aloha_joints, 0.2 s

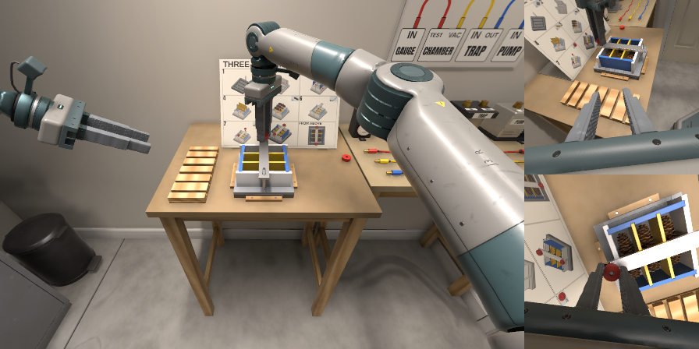R joints 100 2 -90 46 -83 97 164, 754 -3 100, 0 0 -100, -88 48 0, 27. L joints 106 75 -95 112 -53 50 -37, 589 281 177, 35 -74 -57, -90 -43 0, 40. Torso joints 584. Base. Head 0 40. Camera 140 2 458, 76 0 -65, 0 -100 0
[1.847, 1.307, -1.655, 1.947, -0.923, 0.877, -0.642, 0.31, 1.747, 0.027, -1.562, 0.811, -1.456, 1.700, 2.867, 0.21, 0.584, 0.000, 0.000, 0.000, 0.001, 0.699]

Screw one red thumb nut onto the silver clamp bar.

[1.847, 1.307, -1.655, 1.947, -0.923, 0.877, -0.643, 0.31, 1.746, 0.028, -1.564, 0.813, -1.454, 1.699, 2.901, 0.14, 0.584, 0.000, 0.000, 0.000, 0.000, 0.700]
